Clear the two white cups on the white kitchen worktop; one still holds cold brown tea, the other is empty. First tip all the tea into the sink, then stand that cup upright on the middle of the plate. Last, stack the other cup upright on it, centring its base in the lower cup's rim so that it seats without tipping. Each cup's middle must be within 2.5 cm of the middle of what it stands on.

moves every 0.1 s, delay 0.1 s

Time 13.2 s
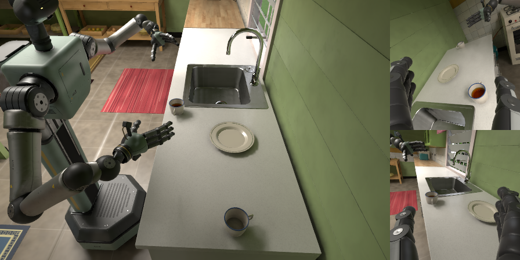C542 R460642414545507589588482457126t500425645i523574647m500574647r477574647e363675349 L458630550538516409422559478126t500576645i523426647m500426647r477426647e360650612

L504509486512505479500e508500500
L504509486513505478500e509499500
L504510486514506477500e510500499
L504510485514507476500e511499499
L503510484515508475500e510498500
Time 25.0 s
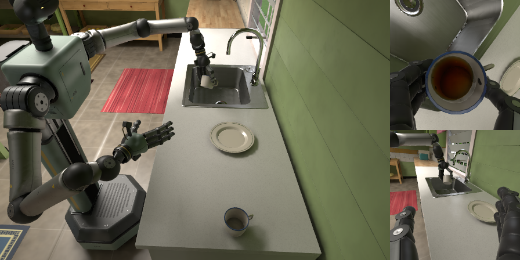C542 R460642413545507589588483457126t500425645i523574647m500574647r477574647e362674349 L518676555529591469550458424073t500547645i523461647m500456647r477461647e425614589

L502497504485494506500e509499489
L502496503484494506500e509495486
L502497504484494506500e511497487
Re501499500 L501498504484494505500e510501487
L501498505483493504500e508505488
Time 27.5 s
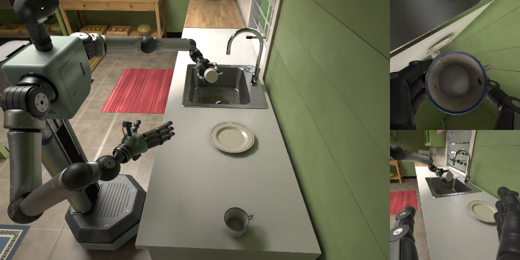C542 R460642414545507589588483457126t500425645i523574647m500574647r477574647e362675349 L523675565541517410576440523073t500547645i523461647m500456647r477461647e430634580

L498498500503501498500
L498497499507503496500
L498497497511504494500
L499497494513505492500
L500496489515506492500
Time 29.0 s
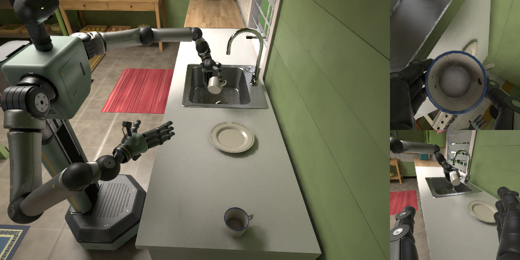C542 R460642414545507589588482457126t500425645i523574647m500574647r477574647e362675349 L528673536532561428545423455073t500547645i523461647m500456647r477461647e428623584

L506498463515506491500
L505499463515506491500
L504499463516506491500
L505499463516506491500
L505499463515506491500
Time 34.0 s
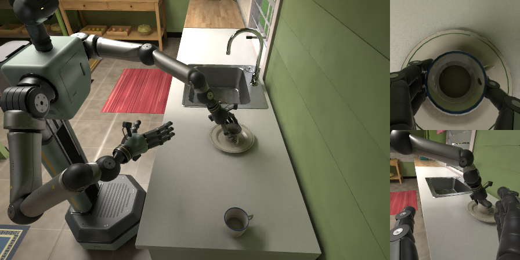C542 R460642413545507589588483457126t500425645i523574647m500574647r477574647e362675349 L545691462559580492485501401073t500547645i523461647m500456647r477461647e444618513

Lt500501500i500501500m500501500r500501500
L498499501500500500500i500499500m500499500r500499500
hold
Lt500499500i500499500m500499500r500499500
Lt500501500i500499500m500499500r500499500
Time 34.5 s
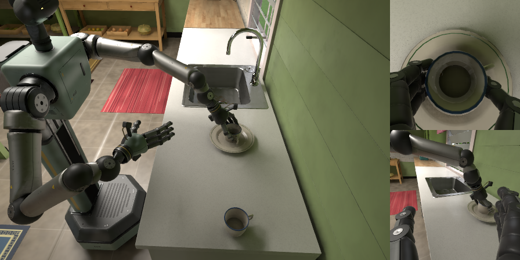C542 R460642413545507589588483457126t500425645i523574647m500574647r477574647e362675349 L545691462559581492485502401077t500549645i523460647m500455647r477459647e444618513

Lt500504500i500494500m500495500r500495500
Lt500509500i500488500m500492500r500488500
Lt500511500i500486500m500490500r500486500
Lt500510500i500488499m500490499r500487499
Lt500505500m500494499
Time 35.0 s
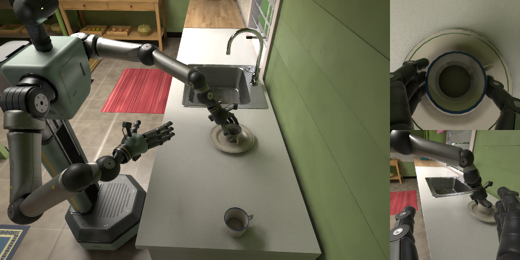C542 R460642413545507589588483457126t500425645i523574647m500574647r477574647e362675349 L545691462559581492485501401091t500556645i523449647m500447647r477449647e444618513

Lt500501500i500496500m500497500
Li500498500r500499500
hold
hold
hold
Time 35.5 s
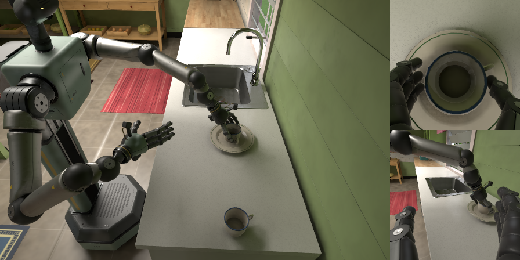C542 R460642413545507589588483457126t500425645i523574647m500574647r477574647e362675349 L545691462559581492485501401101t500560645i523441647m500441647r477442646e444618513

R501500499500501500500 L496497502
R504502495499502501500 L494493502
R509504488499504503500 L491488503
R515507480498507505500 L486481504
R521510473498511507500 L481474505
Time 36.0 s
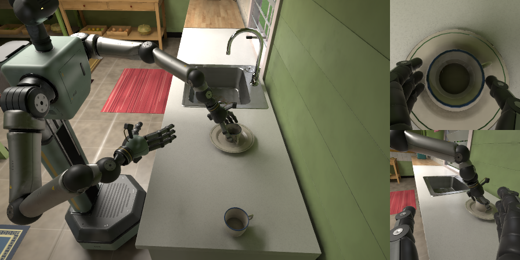C542 R463644410548509587587484454126t500425645i523574647m500574647r477574647e363674348 L543689462559580492485501401101t500560645i523442647m500441647r477442647e445616516

R524512469497514508500 L476468506
R525512468497515509500 L475465513
R525511469497516510500 L478466526
R524511471496516510500 L486474539
R522510473496516510500 L495484547
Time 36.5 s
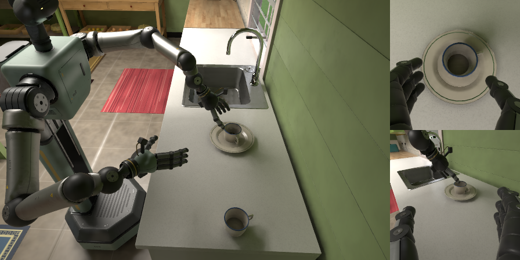C542 R477651393565522573575495434126t500425645i523574647m500574647r477574647e364669345 L532673468559580492485501401101t500560645i523441647m500441647r477442647e445605534

R522510473496516510500 L500490552
R522510473496516510500 L501491553
R521510473496516510500 L501492552
R521509473497516510500 L502492551
R522509474497516510500 L502492551
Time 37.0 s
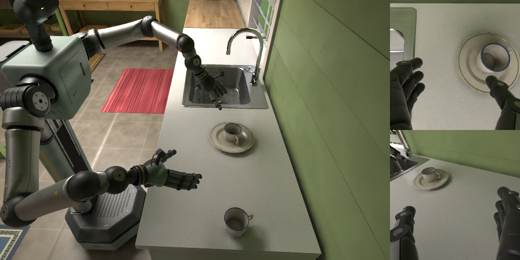C542 R490657377577540549553502415126t500425645i523574647m500574647r477574647e369662341 L531667495559580492485501401101t500560645i523441647m500441647r477442647e441601557

R522510474496516510500 L501491552
R523511474496516510500 L501492550
R525512473496516510500 L501493548
R527514473496516510500 L501494542
R529517473496516510500 L501494533
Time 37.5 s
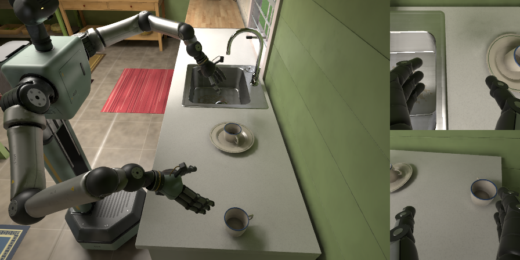C542 R504664362579557523525504403126t500425645i523574647m500574647r477574647e381655340 L532663522558581492485501401101t500560645i523441647m500441647r477442647e433601575

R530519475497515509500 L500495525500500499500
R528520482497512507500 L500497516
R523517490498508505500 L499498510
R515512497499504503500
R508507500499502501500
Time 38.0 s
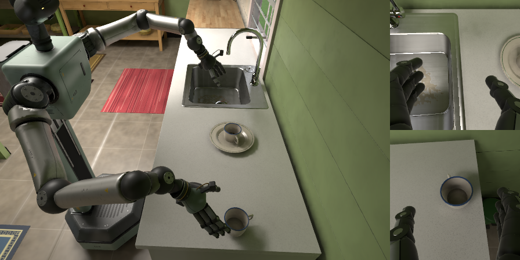C542 R520675349572569502502501400126t500425645i523574647m500574647r477574647e398651347 L533661534559580492485501401101t500560645i523441647m500441647r477442647e428601582

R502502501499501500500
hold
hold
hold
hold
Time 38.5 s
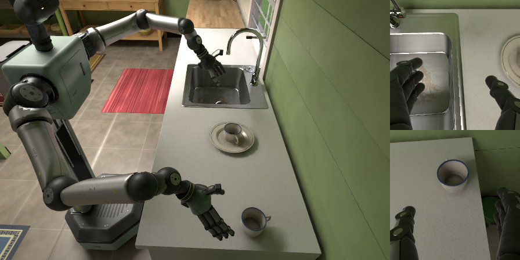C542 R522677349571570500500500400126t500425645i523574647m500574647r477574647e400651348 L532661534559580492485501401101t500560645i523441647m500441647r477442647e428601582

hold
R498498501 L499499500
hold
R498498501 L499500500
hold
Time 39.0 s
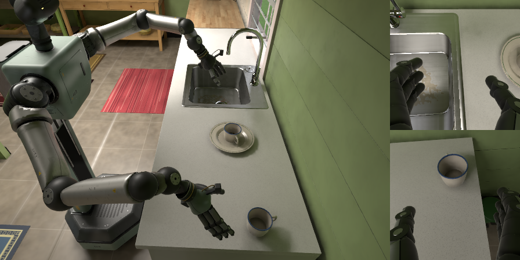C542 R522677349571570500500500400126t500425645i523574647m500574647r477574647e400652348 L533661534559580492485501401101t500560645i523441647m500441647r477442647e428601582

L499499501
hold
R502499500
R507499500
R513499501
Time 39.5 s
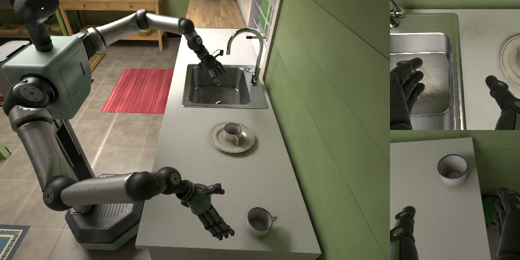C542 R522677349571570500500500400126t500425645i523574647m500574647r477574647e401651348 L533661534559580492485501401101t500560645i523441647m500441647r477442647e428601582

R520499501
R526499500
R529498500
R526498500
R522499501500501499500
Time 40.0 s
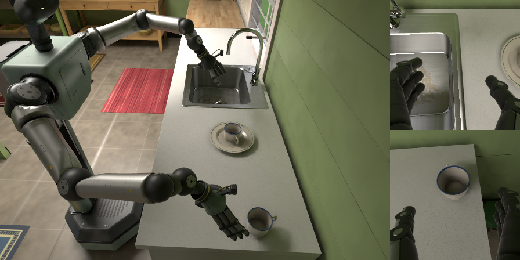C542 R535677349571570500500500400126t500425645i523574647m500574647r477574647e411647355 L533661534559580492485501401101t500560645i523441647m500441647r477442647e428601582

R515499500
R508499500
hold
R499499501
hold
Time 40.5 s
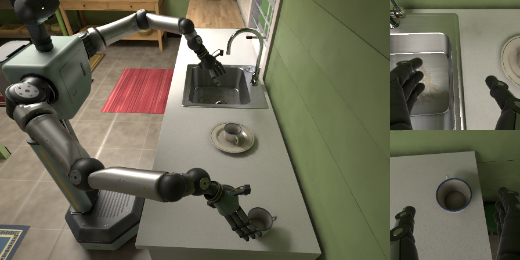C542 R543677349571570500500500400126t500425645i523574647m500574647r477574647e418643360 L533661534559580492485501401101t500560645i523441647m500441647r477442647e428601582

hold
R501500501t500503500i500497500m500497500r500497500
R504503501t500507500i500493500m500493500r500493500
R508508501t500510500i500491500m500491500r500491500
R511514501500499500500t500510500i500490500m500490500r500490500
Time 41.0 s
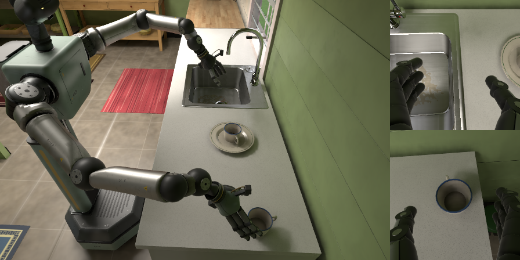C542 R544678349572570500499500400124t500428645i523570647m500570647r477570647e418643361 L533661534559580492485501401101t500560645i523441647m500441647r477442647e428601582

R513520501i500501500m500501500r500501500
R515521501500500500500t500505502i500498501m500498501r500498501
R513520500t500495499i500499499m500499499r500499499
R510515500t500498499i500497499m500497499r500497499
R506509501499501499500t500502498i500497499m500497499r500497499e518478524
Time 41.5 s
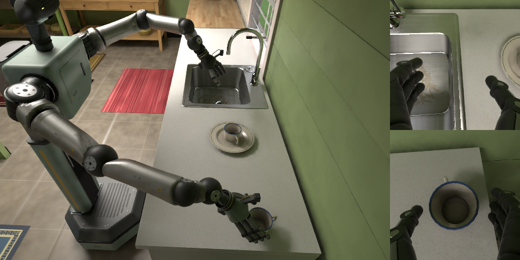C542 R552688349571570501501501400109t500436646i523563647m500563647r477563647e427636370 L533661534559580492485501401101t500560645i523441647m500441647r477442647e428601582

R501506504499500500500t500504499i500497500m500497500r500497500e508493513
R497505503500500501500t500504500
R496502503t500509502i500494501m500494501r500494501
Rt500499500i500499500m500499500r500499500
Rt500499500
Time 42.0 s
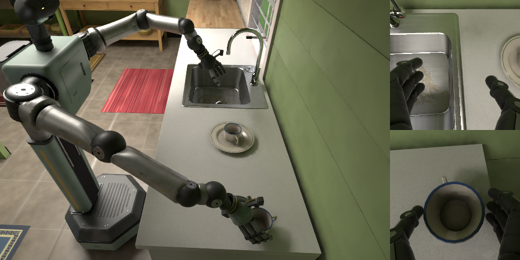C542 R555692349571570501500500400101t500440645i523558647m500558647r477558647e432630376 L533661534559580492485501401101t500560645i523441647m500441647r477442647e428601582

Rt500498499
hold
Rt500503500i500497500m500497500r500497500
Rt500506500i500494500m500494500r500494500
Rt500509500i500490500m500490500r500490500
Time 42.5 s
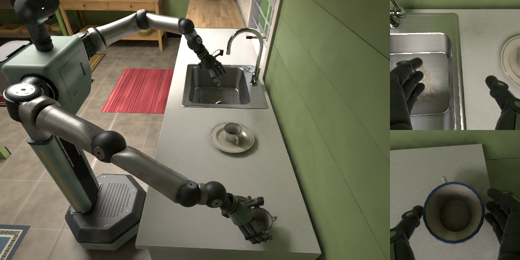C542 R555692349571570500500500400100t500440645i523558647m500558647r477558647e432631376 L533661534559580492485501401101t500560645i523441647m500441647r477442647e428601582

Rt500511500i500489500m500489500r500489500
Ri500489500m500489500r500489500
Rt500507500i500495500m500495500r500495500
Rt500506500i500495500m500495500r500495500
Rt500498500i500498500m500498500r500498500
